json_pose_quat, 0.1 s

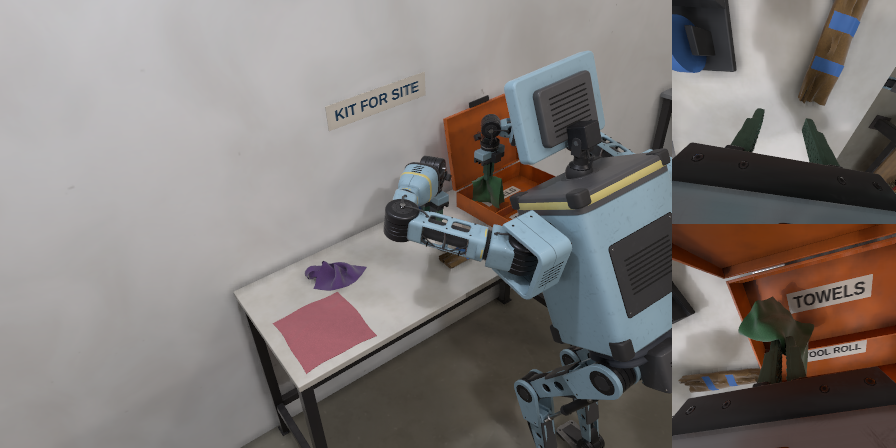R 607 -139 151, 0 1 -100, 5 -100 -1, 8. L 511 203 153, 1 2 -100, -100 -4 -1, 53. Base. Camera -701 1118 1213, 75 -34 -56, -49 -86 -13
{"right": {"position": [0.607, -0.139, 0.151], "rotation": [0.007, -1.000, -0.025, 0.001], "gripper": 0.008}, "left": {"position": [0.511, 0.203, 0.153], "rotation": [0.009, -0.722, 0.692, 0.005], "gripper": 0.053}, "base": [0.000, 0.000, 0.000]}

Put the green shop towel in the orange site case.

{"right": {"position": [0.608, -0.142, 0.141], "rotation": [0.023, -0.999, -0.025, 0.004], "gripper": 0.004}, "left": {"position": [0.510, 0.202, 0.153]}}
